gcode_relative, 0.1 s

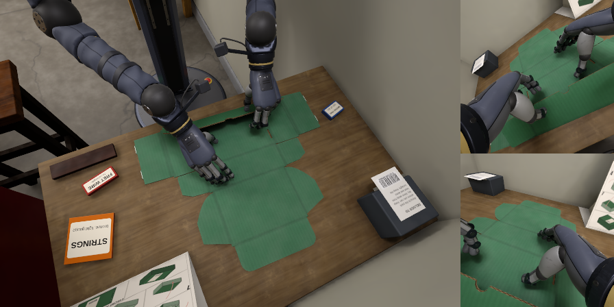R 616 -10 20, 9 48 -87, 100 -2 9, 96, tips 18 -8 123, 21 106 124, 4 106 125, -13 107 121, -28 103 103. L 539 111 47, -1 -14 -99, -100 3 1, 40, tips 15 -21 124, 24 -76 125, 6 -76 125, -10 -40 66, -22 -39 59. Base. Camera 844 -111 631, -35 19 -92, 39 92 5

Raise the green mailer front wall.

T2 G91 G1 X-3.5 Y0.5 Z3.3 A-0.4 B-0.4 C0.0 S29.0
